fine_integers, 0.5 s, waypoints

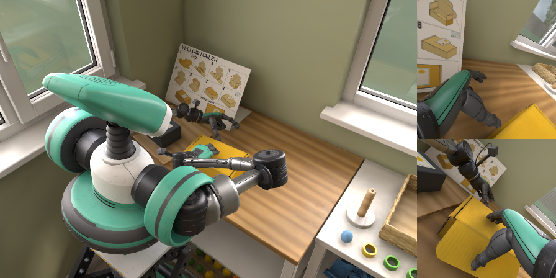R 415 42 877, 33 3 -94, 94 10 33, 96, tips 15 -17 121, 22 107 124, 4 106 126, -13 107 121, -28 104 102. L 623 65 878, -9 -85 -52, -99 11 -1, 96, tips 15 12 123, 24 -106 124, 6 -106 125, -10 -40 66, -21 -39 59. Base. Camera -333 -578 1886, 58 46 -67, 61 -79 -1
41539,4233,87739,19314,21512,3604,9600,1508,-1693,12130,2167,10664,12389,396,10635,12563,-1252,10674,12141,-2818,10422,10232,62290,6549,87830,14925,-16712,8550,9600,1533,1177,12284,2370,-10587,12389,591,-10639,12472,-990,-4029,6591,-2142,-3878,5942,0,0,0

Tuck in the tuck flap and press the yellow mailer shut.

39065,3834,96339,21741,24173,-2141,9600,1534,-1131,12379,2108,10567,12389,409,10536,12565,-1246,10678,12142,-2808,10438,10239,62290,6549,87830,14930,-16709,8538,9600,1537,1182,12283,2374,-10590,12387,588,-10624,12473,-995,-4028,6532,-2126,-3884,5942,5,-7,2
